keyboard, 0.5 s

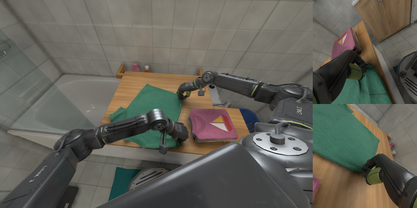R 174 551 478, 1 100 1, -91 1 40, 0, tips 17 44 121, 21 59 125, 4 58 125, -13 54 122, -28 56 110. L 106 551 193, 0 100 0, -100 0 -4, 0, tips 13 -50 119, 17 -60 126, 3 -55 125, -13 -52 122, -28 -53 109. Base. Head -22 52. Camera 1328, 0 79 61, 100 0 0

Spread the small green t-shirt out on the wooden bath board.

R> a2 r14 w2 index -1 -1 0 ring 0 -2 0 little 0 -2 0 L> a4 r20 w2 e3 l2 thumb 0 -2 0 middle 0 1 -1 little 0 2 0
